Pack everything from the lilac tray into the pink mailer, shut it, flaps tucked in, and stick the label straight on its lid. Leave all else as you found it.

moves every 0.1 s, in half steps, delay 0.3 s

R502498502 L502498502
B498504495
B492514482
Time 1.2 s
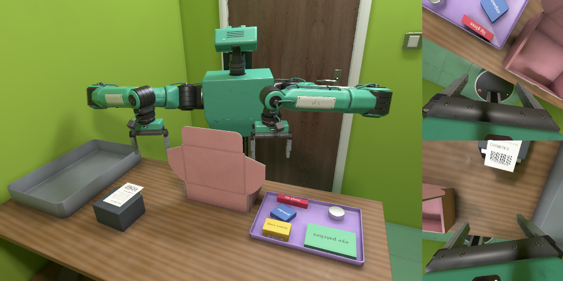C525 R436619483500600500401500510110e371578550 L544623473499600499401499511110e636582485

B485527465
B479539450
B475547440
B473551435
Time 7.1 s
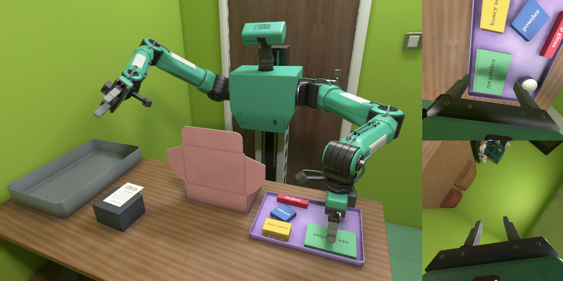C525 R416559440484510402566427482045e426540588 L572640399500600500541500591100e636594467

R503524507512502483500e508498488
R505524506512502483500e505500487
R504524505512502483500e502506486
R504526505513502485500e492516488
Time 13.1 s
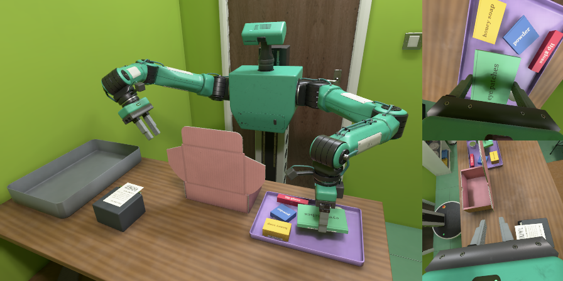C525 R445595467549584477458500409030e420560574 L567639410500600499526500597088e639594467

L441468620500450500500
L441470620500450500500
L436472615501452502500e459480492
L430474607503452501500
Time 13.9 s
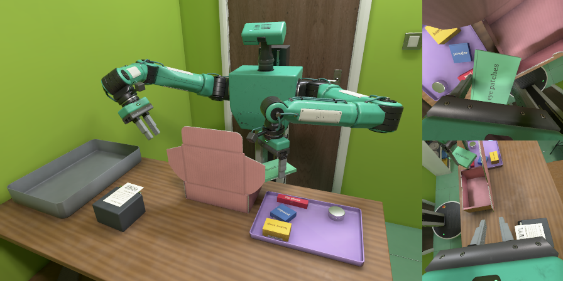C525 R445595467549584477458500409030e421560574 L541627458500600500456500590088e634587467

L371510507498450501500e370492509
L373510501496454502500e373500516
L390510500499460503500e388504521
L414508500499468503500e411504521
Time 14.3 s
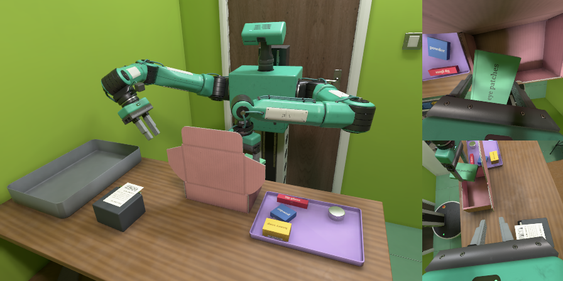C525 R445595467549584477458500409030e421560574 L517627465501600501427500568088e612585466

L446504498499478503500e441504516
L471502498498488501500e466504511
L490500498e481498507
Le493498503
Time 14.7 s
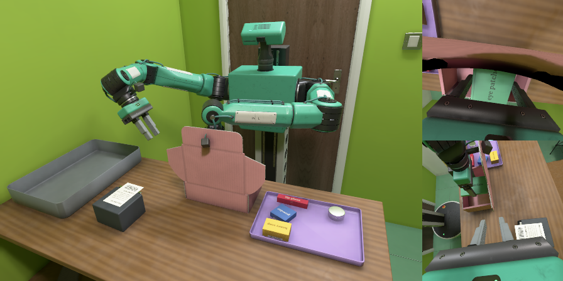C525 R445595467549584477458500409030e420560574 L495629465501600501411500546088e588585470

hold
hold
hold
hold
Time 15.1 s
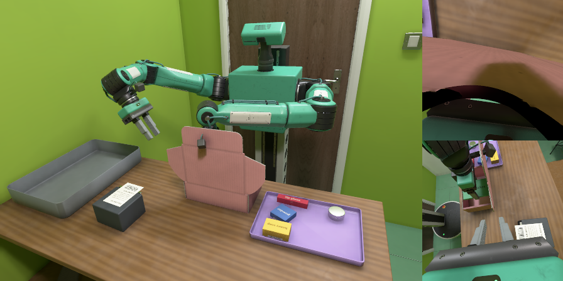C525 R445595467549584477458500409030e421560574 L492630465501600500410501543088e584584471

L504498500
hold
L504498500
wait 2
L498532505
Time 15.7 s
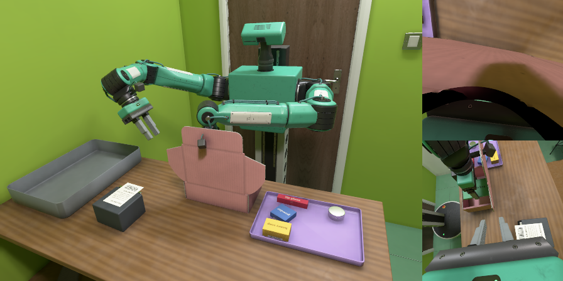C525 R445595467549584477458500409030e421560574 L493630465501600500410501543088e584584471

L493568510499498503500
L497592508
L501592502
L503568501
L503536501500500500511
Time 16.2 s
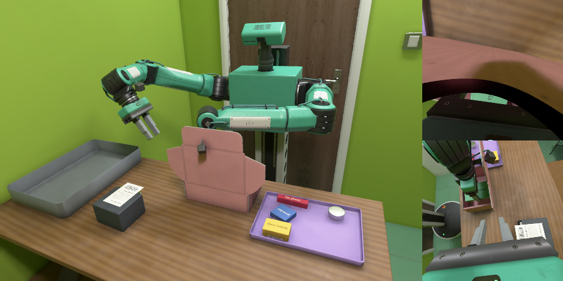C525 R445595468549584477458500409030e421560574 L492637466500600500409500542088e584588471

L503512503
hold
hold
hold
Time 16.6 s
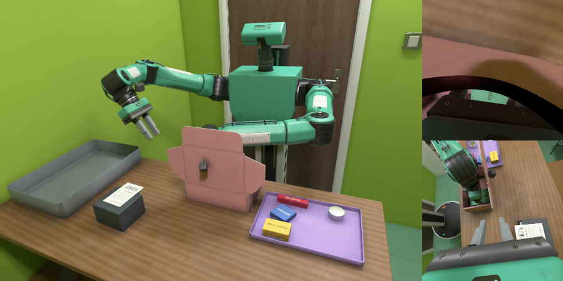C525 R445595467549584477458500409030e421560574 L491652466500600500409500542099e584597470

hold
L503462501e496478502
L503426501e495456503
L504396500
L514392498501504502495
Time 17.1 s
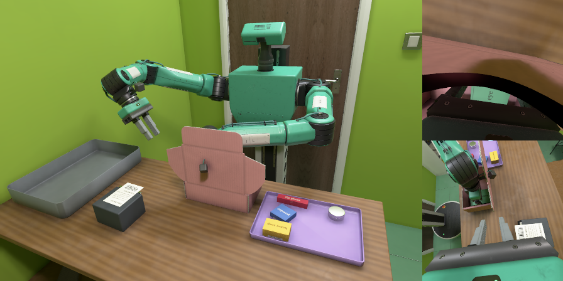C525 R445595467549584477458500409030e421560574 L491652466500600500409500542099e584597470

L547414483499520503500
L584450468498538505496
L612476455499548507500e612500475
L623486452499552507496e628504481
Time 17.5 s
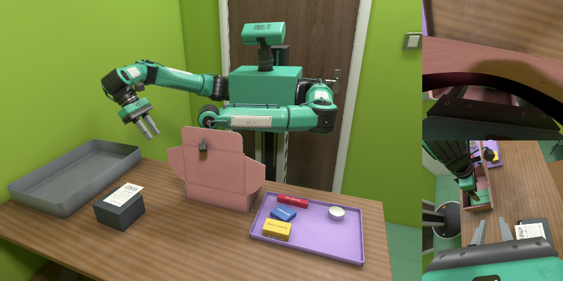C525 R445595468549584477458500409030e421560574 L493631465499600500411499545094e585587470

L626492453497554508500e629508489
L626492453497556508496
L623492452497556508500
L615494449499556507496
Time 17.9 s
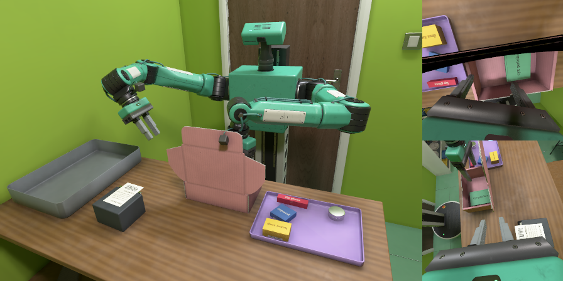C525 R445595467549584477458500409030e421560574 L517626456494600499432497573086e608585466

L591502440499556507500
L560508430497554508496
L523520417497554508500e499516498
L491528405496556506496e456512490
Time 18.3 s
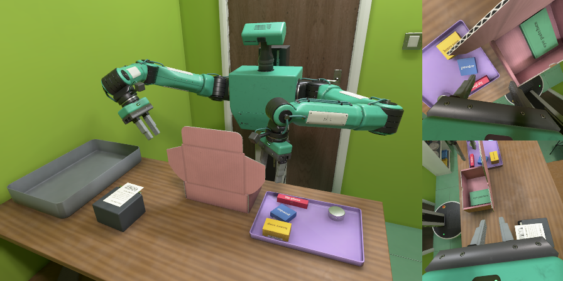C525 R445595467549584477458500409030e421560574 L539625446488599500463495593078e634589467

L466536397496556506500e421516486
L455540397495554509496e400518484
L461542419496540506500
L474544448495526504496
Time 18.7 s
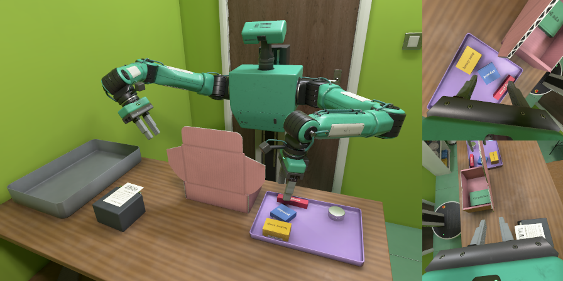C525 R445595467549584477458500409030e420559574 L545630426483598505508497600070e637592467

L487536477
L495524494498504501495
L498510501
hold
